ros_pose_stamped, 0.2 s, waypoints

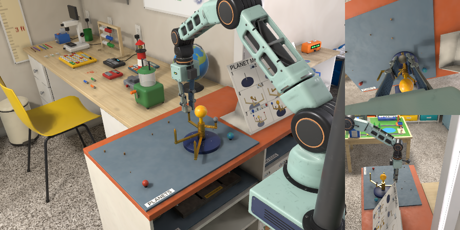R 612 -64 140, -5 1 -100, 0 -100 -1, 24. Camera -286 645 747, 71 -50 -49, -60 -79 -7
pose: {position: {x: 0.6119, y: -0.0643, z: 0.1402}, orientation: {x: -1.000, y: -0.002, z: 0.023, w: 0.005}}
gripper: {position: 0.0240}

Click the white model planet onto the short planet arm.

pose: {position: {x: 0.6128, y: -0.0638, z: 0.1322}, orientation: {x: -0.999, y: -0.002, z: 0.033, w: 0.007}}
gripper: {position: 0.0135}
